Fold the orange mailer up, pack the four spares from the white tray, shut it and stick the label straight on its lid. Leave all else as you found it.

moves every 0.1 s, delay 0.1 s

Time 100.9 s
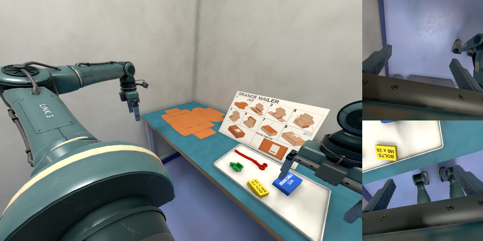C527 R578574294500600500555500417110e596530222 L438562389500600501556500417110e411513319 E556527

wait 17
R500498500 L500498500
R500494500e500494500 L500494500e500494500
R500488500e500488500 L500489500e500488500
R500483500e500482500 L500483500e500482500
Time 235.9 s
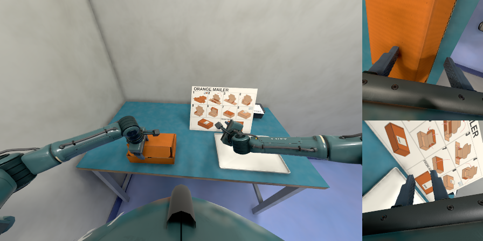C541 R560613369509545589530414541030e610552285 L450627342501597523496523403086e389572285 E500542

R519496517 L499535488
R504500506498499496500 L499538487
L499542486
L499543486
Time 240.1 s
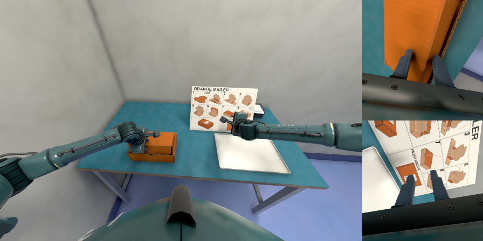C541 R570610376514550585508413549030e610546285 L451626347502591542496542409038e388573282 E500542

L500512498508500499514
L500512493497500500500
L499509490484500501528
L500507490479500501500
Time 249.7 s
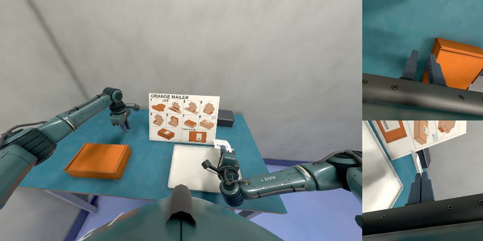C541 R544617334519526595505403526000e602571284 L422620366500600497495497400019e398562296 E500542

hold
hold
hold
B500502501
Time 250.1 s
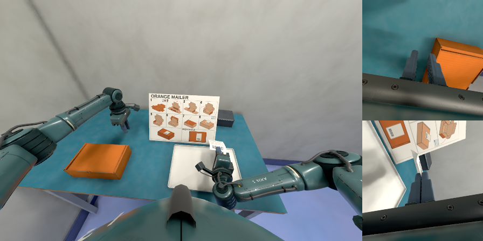C541 R541617333519526595505403525000e599573285 L422620366500600497495497400019e398562296 E500542

B499506501
B498510502
B497514503
B496518505
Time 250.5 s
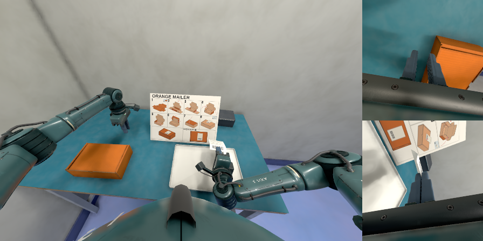C541 R541617333519526595505403525000e599573285 L422620366500600497495497400019e398562296 E500542

B495522505
B494525506
B494528507
B493530508
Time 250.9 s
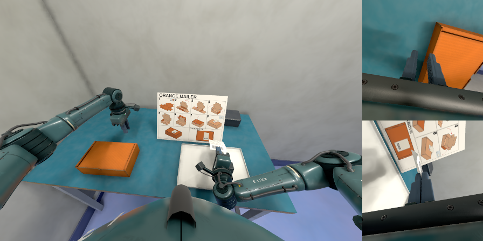C541 R541617333519526595505403525000e599573285 L422620366500600497495497400019e398562296 E500542

B493533508
B492535508
B492537509
B492538509
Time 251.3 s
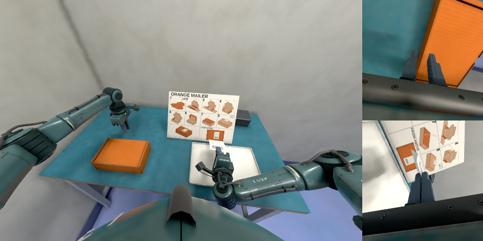C541 R541617333519526595505403525000e599573285 L422620366500600497495497400019e398562296 E500542

B492539510
B491540510
B491540510
B491540509
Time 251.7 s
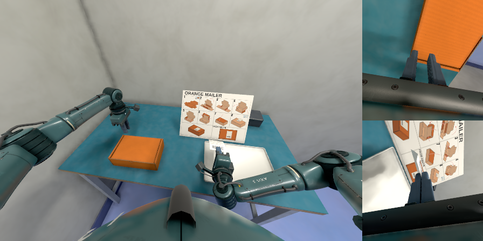C541 R541617333519526595505403525000e599573285 L422620366500600497495497400019e398562296 E500542

B491539509
B492538509
B492536509
B493534508
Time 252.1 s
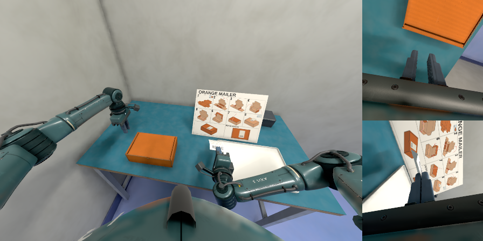C541 R541617333519526595505403525000e599573285 L422620366500600497495497400019e398562296 E500542

B493531508
B494528507
B494526506
B495523505
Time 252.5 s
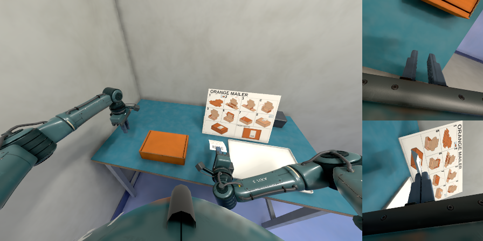C541 R541617333519526595505403525000e599573285 L422620366500600497495497400019e398562296 E500542

B496519505
B497514504
B498510503
B499507501
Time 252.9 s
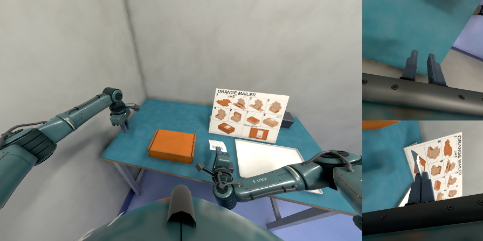C541 R541617333519526595505403525000e599573285 L422620366500600497495497400019e399562296 E500542

hold
hold
hold
hold
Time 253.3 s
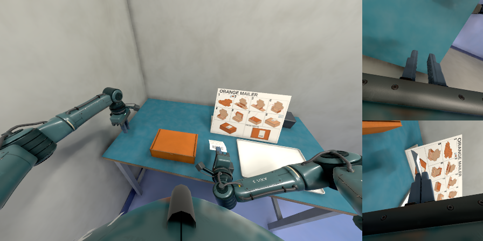C541 R541617333519526595505403525000e599573285 L422620366500600497495497400019e398562296 E500542

hold
R479501507
R458502514 L504500500
R446502517e452516521 L521501503500502500500
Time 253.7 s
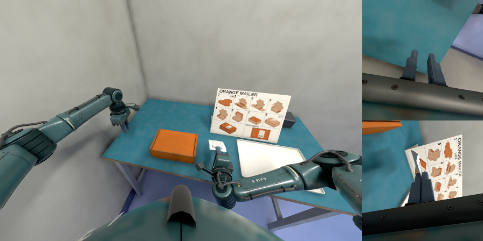C541 R538617334519525595505403525000e596574286 L422620366500600497495497400019e398562296 E500542

R448502516e451512518 L540501505501504500500
R448502516e451511515 L553500507501505500500
R449503516e451510511 L553500507501505500500
R448503517499500501500e451508508 L552501507501505500500
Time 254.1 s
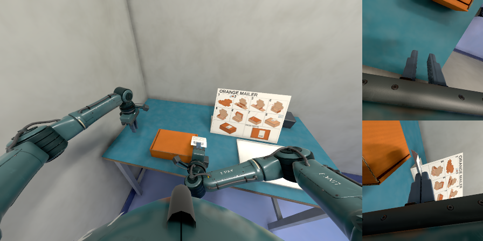C541 R516618341519525595505403525000e576580294 L436620368500600498491498400019e405563300 E500542

R448502517e450505505 L553500506501505500500
R448502516e449504502 L553500506501505500500
R451502515e452502499 L550500506502505500500
R469501510 L531501504
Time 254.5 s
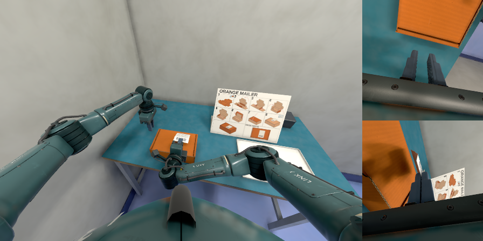C541 R495619349519526595505403525000e555583296 L458620370500600499483499401019e420563306 E500542

L511500502
hold
hold
R500500500
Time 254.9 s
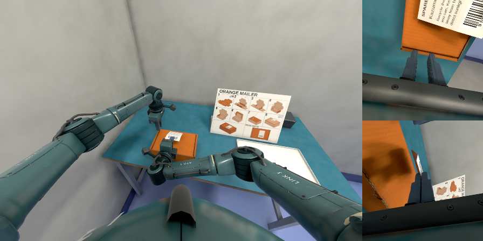C541 R487620351519526595505403525000e548583296 L466621371500600500481500402019e427563307 E500542

hold
R500508499 L512501498
R500523498 L535504494
R499532496 L553507492
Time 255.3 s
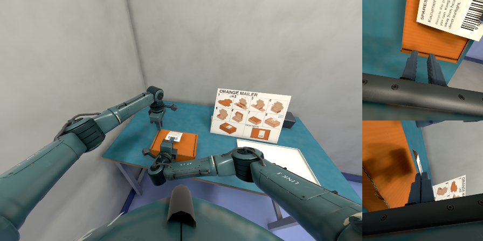C541 R487622351519526595505403525000e548584296 L469621371500600500481500402019e428563307 E500542

R499529496 L556510491
R499519496 L543519493
R500509498 L523533496
L508537499
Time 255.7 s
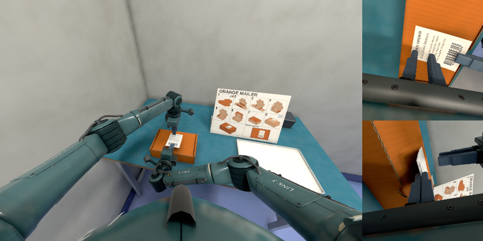C541 R486632350519526595505403525000e544589292 L489627367499600500481500402019e443564308 E500542

L501529500
R500500500 L500517500
hold
hold
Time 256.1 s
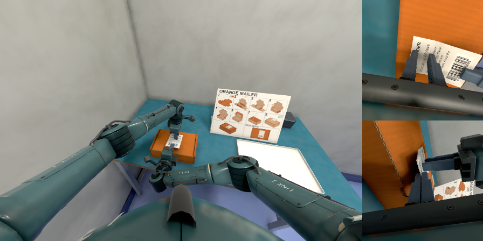C541 R486633350519526595505403525000e545589292 L490636367500600500481500402019e450567306 E500542

R500499500500500500513
R500498500
R500498500
R501499499
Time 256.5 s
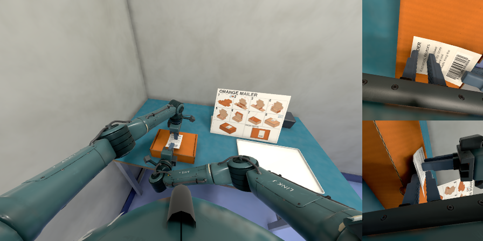C541 R486632350518526595505403525013e545589292 L490636367500600500481500402019e450567306 E500542

R500499488
R503498475e506503499
R523492472498500500500e526499504
R544487478496500501500e547494507 L500506498
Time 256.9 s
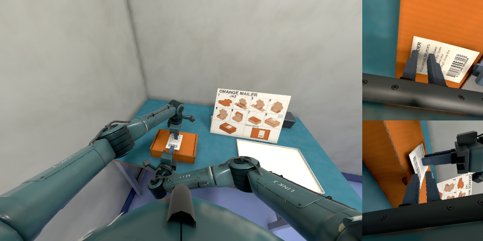C541 R487631343518526595505403526013e546589291 L490636368500600501481501402019e449567306 E500542

R552485487494501501500 L498498489499500500500
R548487495494501501500 L496489477
R545487499493500501500 L494484471e459506498
R552486499492500501500 L494492470
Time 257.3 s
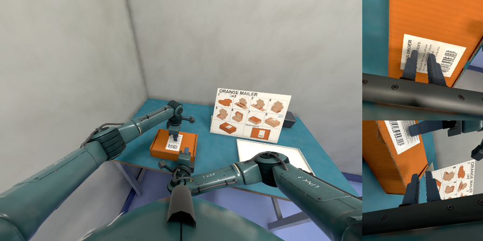C541 R507625337518534592507406534013e566586293 L489633361500600501481501402019e442570305 E500542

R560485499491500501500e563473493 L495506473
R563484499490500502500e565467487 L497516484
R557485498491500502500e559467482 L498517495
R534491498495500501500 L500511499502500499500
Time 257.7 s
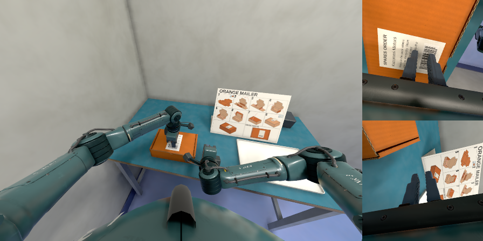C541 R531618336517547586509412546013e591575290 L487636353500600500481500402019e432574303 E500542

R513497500 L500507499503500499500
L500507500497500501500
L500507500491500502500
hold
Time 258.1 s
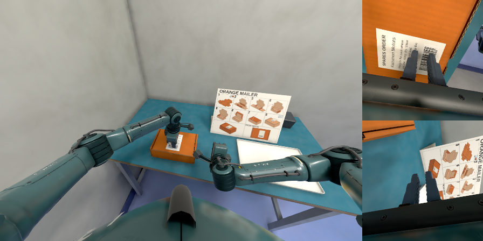C541 R537617336516550585510413549013e601570286 L488636354500600500481500402019e432574303 E500542

L500507499496500501500
R499501501
hold
R500501501500501500537 L499502499500500500500
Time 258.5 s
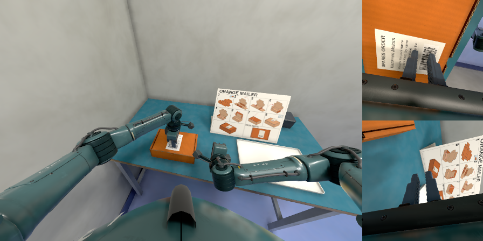C541 R537617336516550585510413549013e600570286 L487636354499600495481495402019e435573304 E500542

L497482499502500499500
L491462500504498499530
L474457503506494498500
L457469505506491498500
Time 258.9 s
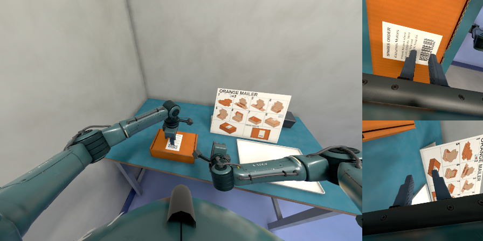C541 R537617336517550585510413549039e600570286 L485626353500600500483500401028e430572304 E500542

L446480506505489498500
L445485506505488498500e453493485
L444486506505488498500e455492483
L443485507506488498500e458492481
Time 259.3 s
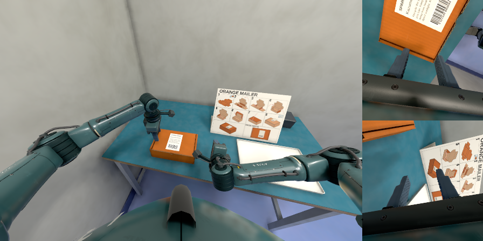C541 R537617336517550585510413549050e600571286 L463618356503600509499509400049e410569300 E500542

L443485507505488498500e461492479
L449487506505489498500
L469492503
L490498501501498500500
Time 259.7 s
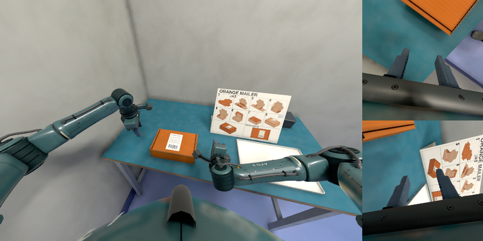C541 R537617336517550585510413549050e600570286 L441612359504598517516516403049e394565292 E500542

hold
hold
hold
hold
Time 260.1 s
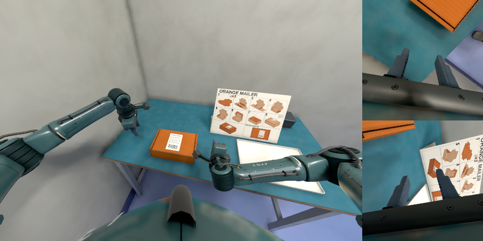C541 R537617336517550585510413549050e600570286 L440612359503598517516516403049e392565291 E500542

L500500500
hold
hold
hold
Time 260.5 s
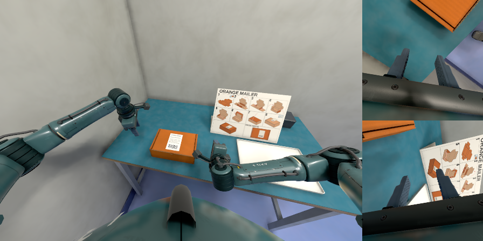C541 R537617336517550585510413549050e600570286 L440612359503598517516516403049e392565291 E500542

hold
hold
hold
hold
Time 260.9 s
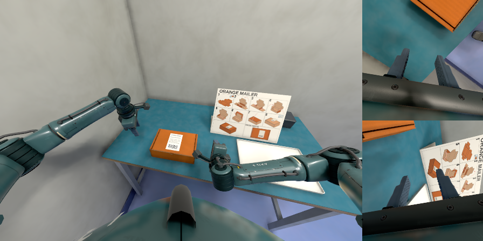C541 R537617336517550585510413549050e600570286 L440612359503598517516516403049e392565291 E500542

done
